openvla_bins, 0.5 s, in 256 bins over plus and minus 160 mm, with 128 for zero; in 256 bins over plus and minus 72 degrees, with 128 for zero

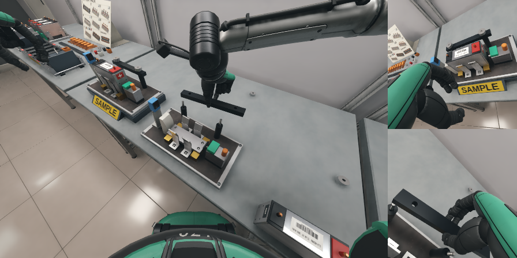R 56 -94 422, 3 63 78, 45 -70 55, 19, tips 15 29 124, 24 63 125, 7 63 126, -10 42 56, -22 41 52. L -436 -184 348, 0 62 79, -17 77 -61, 36, tips 15 -21 124, 24 -72 125, 7 -72 126, -10 -40 66, -22 -39 59. Base. Head 0 45. Camera 436, 0 -61 -79

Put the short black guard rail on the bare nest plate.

105 136 140 129 136 138 11 128 128 128 128 128 128 128 128 128 128 128 128 128 128 128 128 128 128 128 128 128 97 128 128 128 128 128 128 128 128 128 128 128 128 128 128 128 128 128 128 128 128
